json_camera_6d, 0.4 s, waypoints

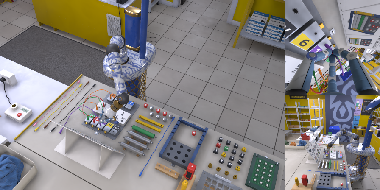R -277 173 1837, -63 60 50, -78 -43 -46, 4, tips 0 -10 147, 9 5 147, -9 4 146. Base. Camera 2382, 4 -69 -72
{"arm": {"position": [-0.277, 0.173, 1.837], "rotation": [0.059, 0.673, -0.737, -0.775, -0.434, -0.459], "gripper": 0.004, "thumb": [0.000, -0.010, 0.147], "index": [0.009, 0.005, 0.147], "middle": [-0.009, 0.004, 0.146]}, "base": [0.000, 0.000, 0.000]}

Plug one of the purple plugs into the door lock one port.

{"arm": {"position": [-0.283, 0.179, 1.843], "rotation": [0.055, 0.710, -0.702, -0.972, -0.124, -0.201], "gripper": 0.007, "thumb": [0.000, -0.011, 0.147], "index": [0.010, 0.006, 0.147], "middle": [-0.010, 0.006, 0.147]}, "base": [0.000, 0.000, 0.000]}
